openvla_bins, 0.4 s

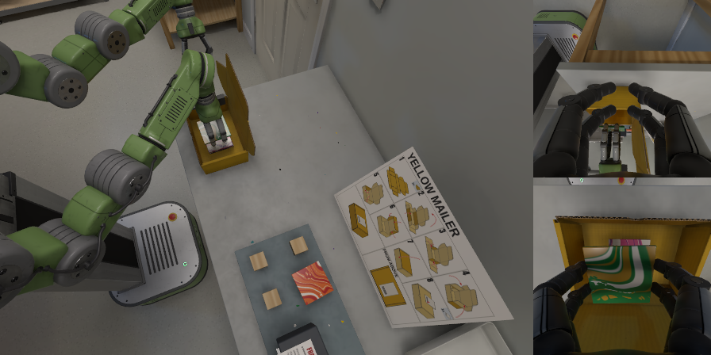R -173 -162 892, -2 39 92, -39 -85 35, 84, tips 18 -53 148, 18 48 147, -18 48 147, -18 -52 147. L -236 -408 990, 17 81 57, 94 -31 15, 16, tips 18 16 146, 18 -16 146, -18 -16 147, -18 16 147. Base. Camera 885, 3 -37 -93

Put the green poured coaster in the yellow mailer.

125 142 179 128 130 133 140 128 128 128 128 128 128 128 128 128 128 128 128 128 128 128 128 128 128 32 128 128 128 128 128 128 128 128 128 128 128 128 128 128 128
